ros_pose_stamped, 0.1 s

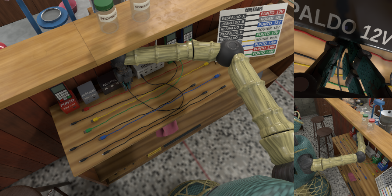R 848 -35 49, 0 0 -100, -11 -99 0, 11. Base. Camera 293 189 958, 40 -26 -88, -59 -81 -3
pose: {position: {x: 0.8484, y: -0.0353, z: 0.0493}, orientation: {x: 0.998, y: -0.056, z: 0.000, w: 0.001}}
gripper: {position: 0.0105}
base: {forward: 0.0000, left: 0.0000, turn_left: 0.000}

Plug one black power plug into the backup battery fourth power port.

pose: {position: {x: 0.8474, y: -0.0346, z: 0.0480}, orientation: {x: 0.998, y: -0.056, z: -0.004, w: -0.001}}
gripper: {position: 0.0259}
base: {forward: -0.0002, left: 0.0000, turn_left: -0.001}
